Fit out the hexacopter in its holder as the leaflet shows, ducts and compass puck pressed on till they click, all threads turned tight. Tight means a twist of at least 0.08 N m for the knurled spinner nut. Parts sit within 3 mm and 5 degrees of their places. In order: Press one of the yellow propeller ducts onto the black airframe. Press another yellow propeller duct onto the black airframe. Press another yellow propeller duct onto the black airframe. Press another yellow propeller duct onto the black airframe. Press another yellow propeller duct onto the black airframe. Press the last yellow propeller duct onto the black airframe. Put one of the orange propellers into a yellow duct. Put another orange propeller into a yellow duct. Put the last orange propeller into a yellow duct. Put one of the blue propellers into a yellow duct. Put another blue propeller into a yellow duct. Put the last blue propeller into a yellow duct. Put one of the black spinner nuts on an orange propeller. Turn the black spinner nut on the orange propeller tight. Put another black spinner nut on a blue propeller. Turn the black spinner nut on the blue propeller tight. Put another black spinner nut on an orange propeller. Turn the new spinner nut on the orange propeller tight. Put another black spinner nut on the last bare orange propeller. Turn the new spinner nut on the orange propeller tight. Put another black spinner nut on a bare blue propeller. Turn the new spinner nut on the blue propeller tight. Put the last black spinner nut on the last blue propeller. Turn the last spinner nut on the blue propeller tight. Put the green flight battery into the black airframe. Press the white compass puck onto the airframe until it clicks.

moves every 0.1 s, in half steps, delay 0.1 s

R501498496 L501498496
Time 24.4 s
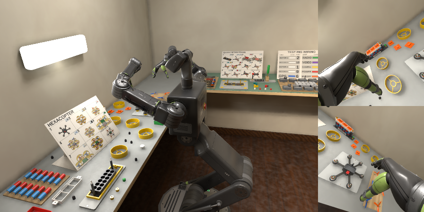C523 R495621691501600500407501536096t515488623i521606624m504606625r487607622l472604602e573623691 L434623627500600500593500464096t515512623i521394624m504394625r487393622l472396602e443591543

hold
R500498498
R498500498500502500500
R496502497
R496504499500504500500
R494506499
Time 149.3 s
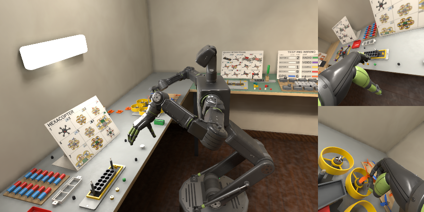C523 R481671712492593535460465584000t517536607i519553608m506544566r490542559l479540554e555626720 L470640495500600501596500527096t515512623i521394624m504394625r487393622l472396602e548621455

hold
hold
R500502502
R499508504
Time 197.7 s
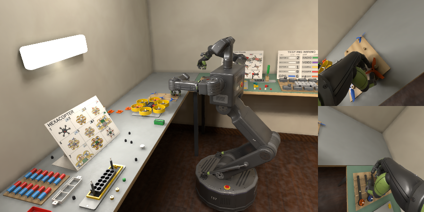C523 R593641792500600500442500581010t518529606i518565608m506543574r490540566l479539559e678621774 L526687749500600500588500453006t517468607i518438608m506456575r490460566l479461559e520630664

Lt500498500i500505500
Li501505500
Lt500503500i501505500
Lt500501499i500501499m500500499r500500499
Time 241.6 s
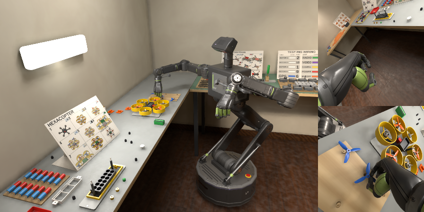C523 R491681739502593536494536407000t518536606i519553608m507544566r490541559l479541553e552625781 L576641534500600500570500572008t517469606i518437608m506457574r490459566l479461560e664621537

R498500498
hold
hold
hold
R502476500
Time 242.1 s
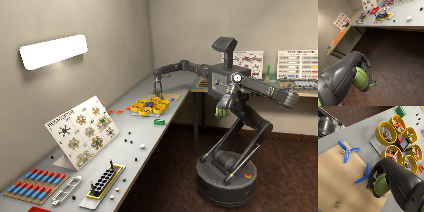C523 R490682738502593536494536407000t518536606i519553608m507544566r490541559l479541553e552625780 L576641534500600500570500572008t517469606i518437608m506457574r490459566l479461560e664621537

R501452496
R501432486
R501422474502502498500
R503426454
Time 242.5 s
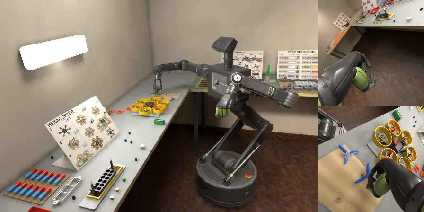C523 R491673737502593536494536407000t518536606i519553608m507544566r490541559l479541553e551624780 L576641534500600500570500572008t517469606i518437608m506457574r490459566l479461560e664621537

R503436431502502498500
R502458415503502496500e452486465 Le500502500
R501478407
R502490403500502498500
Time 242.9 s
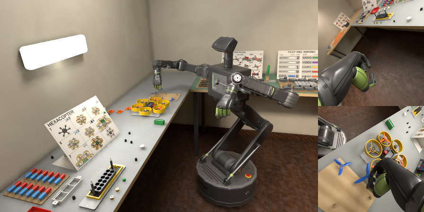C523 R491659721505593537493537408000t518536606i519553608m507544566r490541559l479541553e540621772 L576641534500600500570500572008t517469606i518437608m506457574r490459566l479461560e664621537

R504502405500502498500
R504512405500502498500
R502522411
R502540425500502498500
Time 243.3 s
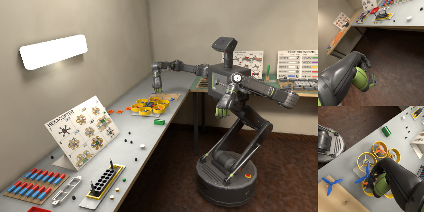C523 R492660702506592538492538408000t518536606i519553608m507544566r490541559l479541553e531621764 L576641534500600500570500572008t517469606i518437608m506457574r490459566l479461560e664621537

R502554447
R503552472e490510486
R501540492e498506498
R502520500
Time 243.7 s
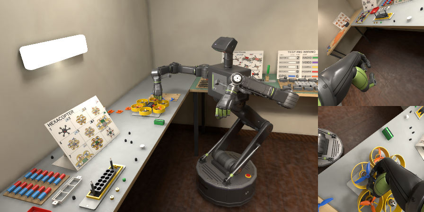C523 R492671689508592539492539408000t518536606i519553608m507544566r490541559l479541553e526624757 L576641533500600500570500572008t517469606i518437608m506457574r490459566l479461560e664621537

hold
hold
hold
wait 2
R501498504
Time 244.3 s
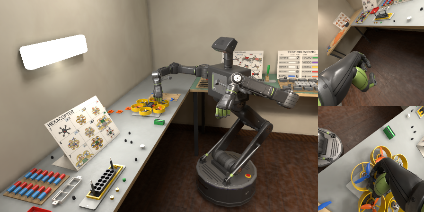C523 R492673689508592538492539408000t518536606i519553608m507544566r490541559l479541553e526624757 L576641533500600500570500572008t517469606i518437608m506457574r490459566l479461560e664621537

hold
hold
hold
R500502500
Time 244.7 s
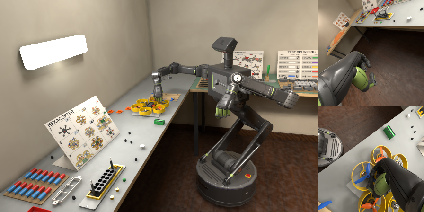C523 R492673689508592538492539408000t518536606i519553608m507544566r490541559l479541553e526624757 L576641533500600500570500572008t517469606i518437608m506457574r490459566l479461560e664621537

R500504502
R502504502
R502504502
R502504500
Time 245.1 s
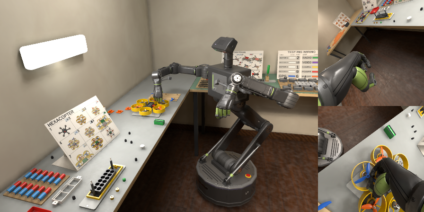C523 R492674690508592538492539408000t518536606i519553608m507544566r490541559l479541553e526624757 L576641533500600500570500572008t517469606i518437608m506457574r490459566l479461560e664621537

R500502500
R500502500
R502504500
hold
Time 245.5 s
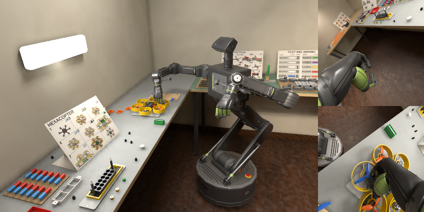C523 R492675689508592538492539408000t518536606i519553608m507544566r490541559l479541553e526625757 L576641533500600500570500572008t517469606i518437608m506457574r490459566l479461560e664621537

hold
hold
R500502500l500500501
R500504502498500500500m500500501r499501501
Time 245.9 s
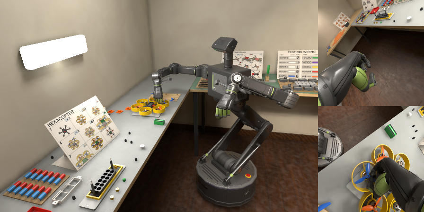C523 R492675690508592538492539408000t518536606i519553608m507544566r490541559l479541553e526625757 L576641533500600500570500572008t517469606i518437608m506457574r490459566l479461560e664621537

R502504502487500502500t500501500i500500499m500500502r500500502l500500502
R502504502475500505500t500498500i499506499m500501503r500500503l501499504
R501504504470500507500t500496501i499509500m500499506r500500504l500499503
R503502505468500506500t500495501i499509500r500500504
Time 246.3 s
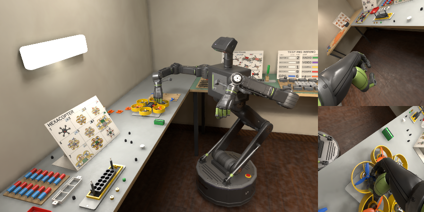C523 R492677689505596526491527404000t517535606i519556607m507545569r490541562l479540556e529626761 L576641533500600500570500572008t517469606i518437608m506457574r490459566l479461560e664621537

R501504504468498506500i499505500m500499504r500500502l500500502
R502504502471498505500t500499500i500501500r500500502
R500502502483500503500
Rr500499501l500499501
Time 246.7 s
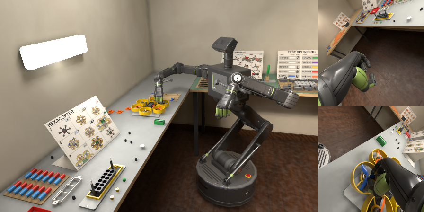C523 R492678689501600505491505401007t517531607i518563608m507543574r490541565l478540558e536628769 L576641534500600500570500572008t517469606i518437608m506457574r490459566l479461560e664621537

R500498500r500499501
R502498500500500500500
hold
hold
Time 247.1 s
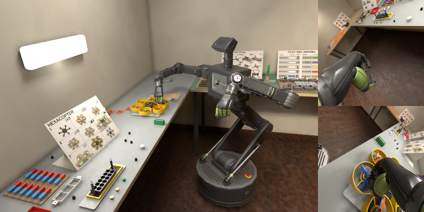C523 R492678689501600504491504400007t517531607i518562608m507543574r490540566l478539559e537628770 L576641533500600500570500572008t517469606i518437608m506457574r490459566l479461560e664621537

R500498500500484500500t500497500i499503500
R500498498500468500500
R501498494500464500500t500498500
R501496496500462500500
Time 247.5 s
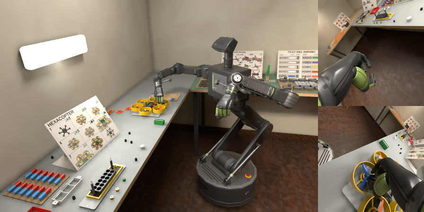C523 R492678689500600504506504400010t517529606i517565608m507543574r490540566l478539559e535628768 L576641534500600500570500572008t517469606i518437608m506457574r490459566l479461560e664621537

R503496496500462500500
R503496496500466500500
R500496498500480500500
R498494500
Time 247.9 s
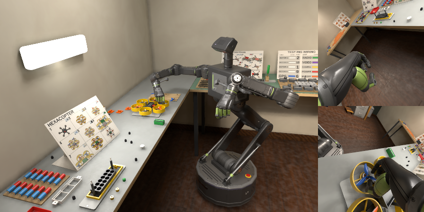C523 R492677688499600504532504405011t517529606i517565608m507543574r490540566l478539559e531629763 L576641533500600500570500572008t517469606i518437608m506457574r490459566l479461560e664621537

R500492500
R500490500500500500500e496490497
R500488500
R500488500
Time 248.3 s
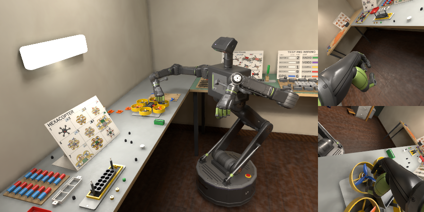C523 R492676688499600504533504406011t517529606i517565608m507543574r490540566l478539559e530628762 L576641534500600500570500572008t517469606i518437608m506457574r490459566l479461560e664621537

R502492502
hold
hold
hold
R500476502500504500500t500502499i500498499
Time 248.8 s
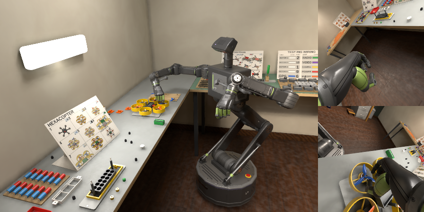C523 R492675688499600504533504406011t517529606i517565608m507543574r490540566l478539559e530628763 L576641533500600500570500572008t517469606i518437608m506457574r490459566l479461560e663621537

R499450504500510500500t500504499i500497499m500500498r500500497l501500498
R500436510500522500500t500501500i500499500m499500500r499500500l501500500
R501432518500534500500t500502499i500498499m500500498r500500498l501500499
R496434530500538502500t500498501i500500501m500500502r500500501l500500501
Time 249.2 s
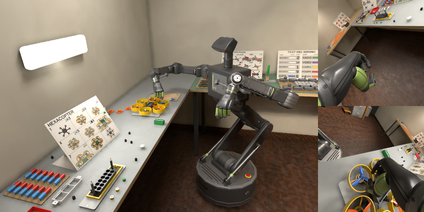C523 R491666689499600504525504403007t517531606i518563607m506543573r490540565l479539558e532626764 L576641533500600500570500572008t517469606i518437608m506457574r490459566l479461560e663621537

R494444542500536502500t500499501r500500501l500500501
R492456553498538500500
R493466562498538500500
R491478568500536500500
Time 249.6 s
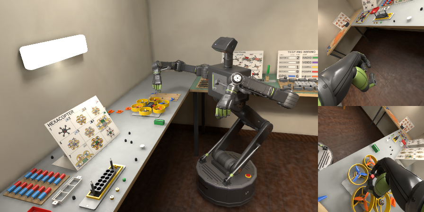C523 R490654697500600504496504400008t517530607i518564608m506543574r490540566l479539559e539623771 L576641533500600500570500572008t517469606i518437608m506457574r490459566l479461560e663621537

R489488569500536500500
R489496571500538502500
R489498571500538502500
R489498571500538500500
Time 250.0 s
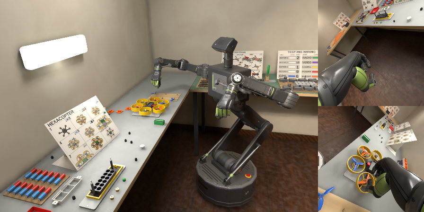C523 R488651713500600503467503406008t517530607i518564608m506543575r490540566l479539559e549623779 L576641534500600500570500572008t517469606i518437608m506457574r490459566l479461560e663621537

R489498569500536500500
R489500571500538500500
R489500569500538500500
R489498569500536502500
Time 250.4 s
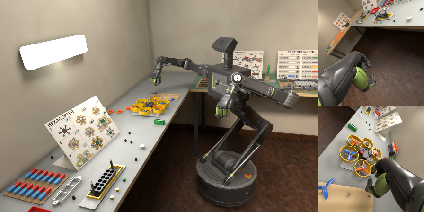C523 R485651731501600502438503421008t517530607i518564608m506543575r490540566l479539559e561623785 L576641534500600500570500572008t517469606i518437608m506457574r490459566l479461560e664621537

R489498569500536502500e532506512
R489498571500538500500e529508509 Le500498500
R489498569500538500500
R487498569500538502500
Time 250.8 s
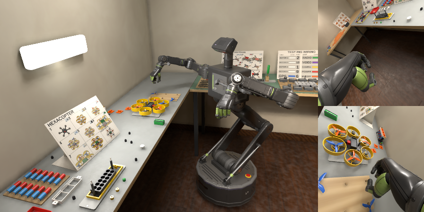C523 R483650747501600502419502442008t517530607i518564608m506543575r490540566l479539559e568624787 L576640534500600500570500572008t517469606i518437608m506457574r490459566l479461560e664621537

R489502569500536500500
R489504569500536500500
R489510569500538500500
R488520565500538502500
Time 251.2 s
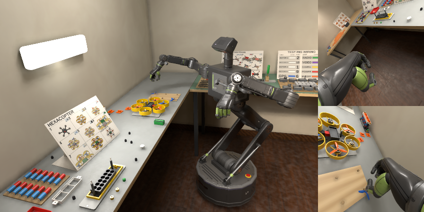C523 R481651760501600501407501464008t517530607i518564608m506543575r490540566l479539559e571624788 L576641534500600500570500572008t517469606i518437608m506457574r490459566l479461560e664621537

R489532559502538502500
R491544549502538500500
R495554540500538500500e511504504
R495564528500536502500
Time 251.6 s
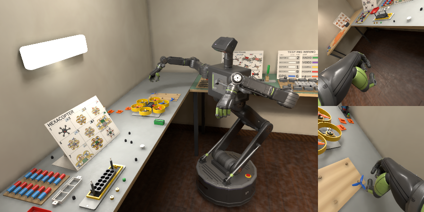C523 R478658774501600501400501492008t517530607i518564608m506543575r490540566l479539559e575623789 L576641534500600500570500572008t517469606i518437608m506457574r490459566l479461560e664621537

R497568516500536502500
R499570506500538500500
R500568500500536500500
R499560496500524500500
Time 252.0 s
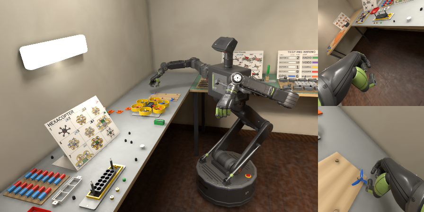C523 R478675779500600500403500524008t517530607i518564608m506543575r490540566l479539559e575623789 L576641534500600500570500572008t517469606i518437608m506457574r490459566l479461560e664621537

R498546498500512500500
R500524498
hold
hold
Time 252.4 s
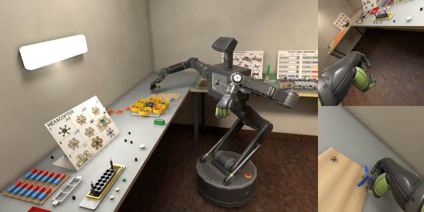C523 R478683778500600500405500532008t517530607i518564608m506543575r490540566l479539559e574622789 L576641534500600500570500572008t517469606i518437608m506457574r490459566l479461560e664621537

R500498500
R500500500
R498506502500496500500
R497510504500494500500
R498512502498494502500
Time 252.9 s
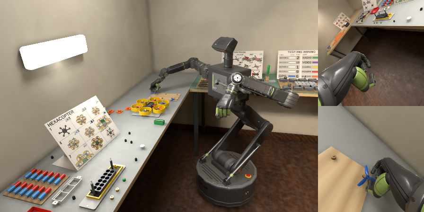C523 R478684779500600500405500531008t517530607i518564608m506543575r490540566l479539559e574622789 L576641534500600500570500572008t517469606i518437608m506457574r490459566l479461560e664621537

R500512500
R500506500500498500500
hold
hold
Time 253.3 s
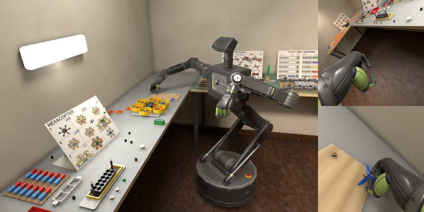C523 R477687779500600500404500528008t517530607i518564608m506543575r490540566l479539559e574622789 L576641534500600500570500572008t517469606i518437608m506457574r490459566l479461560e664621537

hold
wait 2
R499498496
hold
hold
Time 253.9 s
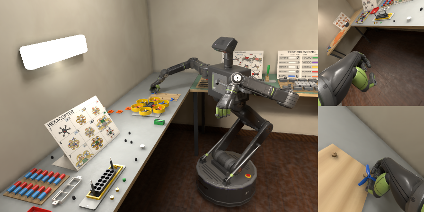C523 R477687779500600500404500528008t517530607i518564608m506543575r490540566l479539559e574622789 L576641534500600500570500572008t517469606i518437608m506457574r490459566l479461560e664621537

hold
R500500498
R500502498
R500502500
R500502500
R500502500
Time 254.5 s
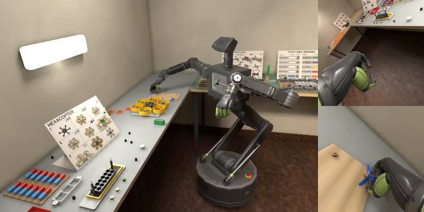C523 R477687779500600500404500528008t517530607i518564608m506543575r490540566l479539559e574622789 L576641534500600500570500572008t517469606i518437608m506457574r490459566l479461560e664621537

R500502498
R500498498
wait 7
R498500500
R498502500
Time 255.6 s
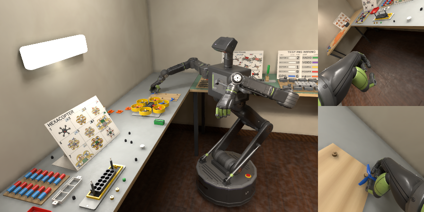C523 R477687779500600500404500528008t517530607i518564608m506543575r490540566l479539559e574622789 L576641534500600500570500572008t517469606i518437608m506457574r490459566l479461560e664621537

R500502498
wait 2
R500502500t500502500i500498500
Rt500505500i500495500
hold
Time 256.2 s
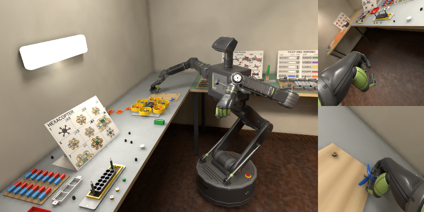C523 R477688779499600500404500528006t517532607i518562608m506543575r490540566l479539559e573622789 L576641534500600500570500572008t517469606i518437608m506457574r490459566l479461560e664621537

Ri500495500
Ri500495500
Ri500498500
Rt500499499i500499499m500500499
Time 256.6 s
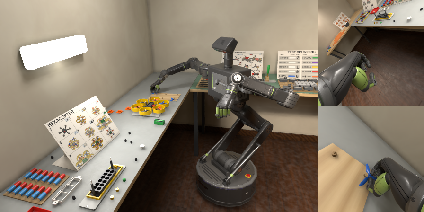C523 R477688779499600500404500528000t517535607i518557608m506543575r490540566l479539559e573622789 L576641534500600500570500572008t517469606i518437608m506457574r490459566l479461560e664621537

Rt501501498i501498498m500500497r500500497l500500497
Rl501500497
Rt500503499i500497500m500500497r500500497
Rt500501500i500498501m500500497r500500497l501501498
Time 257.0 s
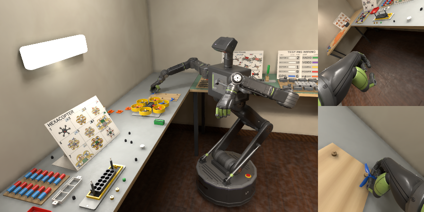C523 R477688779500600500404500528000t518535605i519557606m507543572r490540563l479539557e573622789 L576641534500600500570500572008t517469606i518437608m506457574r490459566l479461560e664621537

Rt500502500i500498500m500500497l500500498
Rt500503499i500497499m500500497r500501497l500500498
R500498500t500504499m500500497l500501498
R500496498m500500497r500501498
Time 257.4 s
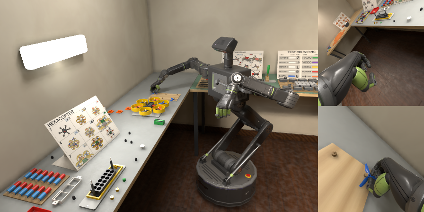C523 R477688779500600500404500528000t517536606i519556607m507543567r490541560l479540554e573622789 L576641534500600500570500572008t517469606i518437608m506457574r490459566l479461560e664621537

R500492498502500498500t501503499m500501498r500501498l500501499
R498484498t501501499i500498499
R498480498m500500501r500501500
R500484498m500500502r500500501l500500501
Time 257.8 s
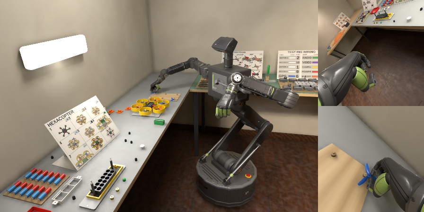C523 R477686779500600501404500528000t518536606i519556607m507544565r490541558l478541553e573622789 L576641534500600500570500572008t517469606i518437608m506457574r490459566l479461560e664621537

Rr500500502
Rt500502500
hold
R500498500
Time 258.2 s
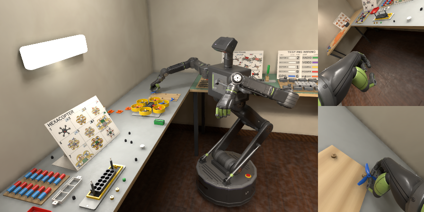C523 R477684779500600501404500528000t518536606i519555607m507544567r490541560l478541554e574622789 L576641534500600500570500572008t517469606i518437608m506457574r490459566l479461560e664621537

R500480500
R500456500
R498432498
R497410495498502500500
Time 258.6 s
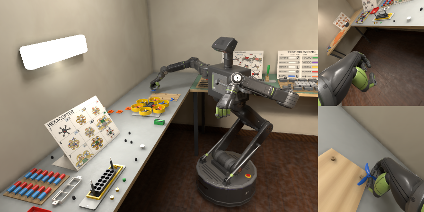C523 R477678779500600500404500528000t518536606i519556607m507544567r490542560l478541554e575622789 L576641534500600500570500572008t517469606i518437608m506457574r490459566l479461560e664621537

R493402482
R488404467500502500500
R480418445500502500500
R474438424498502500500
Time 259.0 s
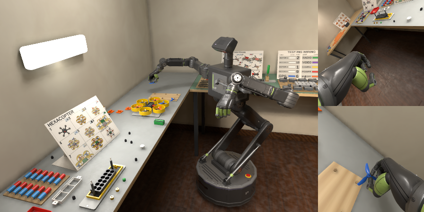C523 R475658774500600499404500530000t518536606i519556607m507544567r490542560l478541554e572622788 L576641534500600500570500572008t517469606i518437608m506457574r490459566l479461560e664621537

R468464411498504500500
R465482404
R464494400500502502500
R466498400
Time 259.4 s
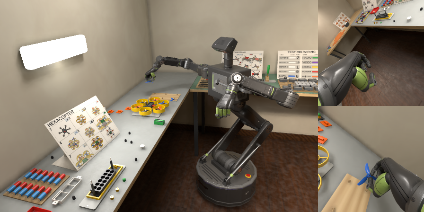C523 R468651754500600498405501532000t518536606i519556607m507544567r490542560l478541554e558622784 L576641534500600500570500572008t517469606i518437608m506457574r490459566l479461560e664621537

R466498400498502502500
R466498400
R465502402498502500500e431498446 Le500500502
R465506402498502502500
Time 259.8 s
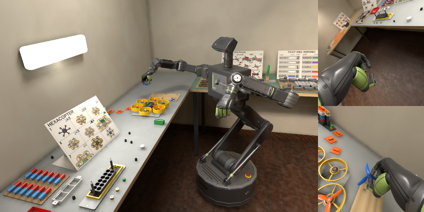C523 R461651731499600496406501533000t518536606i519556607m507544567r490542560l478541554e542624774 L576641534500600500570500572008t517469606i518437608m506457574r490459566l479461560e664621537

R468520411
R471544415498502502500
R480564435498504502500
R487578459
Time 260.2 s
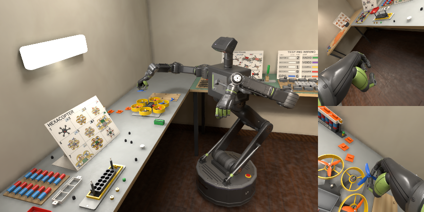C523 R453661710499600495406500535000t518536606i519556607m507544567r490542560l478541554e528626760 L576641533500600500570500572008t517469606i518437608m506457574r490459566l479461560e664621537

R493570480
R499554494498500500500
R502532500
hold
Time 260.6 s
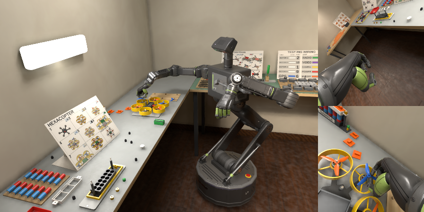C523 R452673707499600495407501536000t518536606i519556607m507544567r490542560l478541554e527630759 L576641534500600500570500572008t517469606i518437608m506457574r490459566l479461560e664621537

hold
hold
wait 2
R504496503
hold
